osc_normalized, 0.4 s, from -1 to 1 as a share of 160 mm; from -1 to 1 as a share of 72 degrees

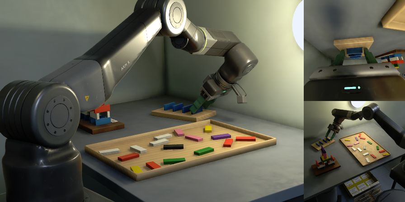R 768 296 837, -12 69 -71, -99 -17 1, 60. Camera -334 -836 1194, 61 76 -20, 77 -63 -5

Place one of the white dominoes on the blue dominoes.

[-0.217, -0.091, 0.164, 0.014, 0.000, -0.025, -0.09]
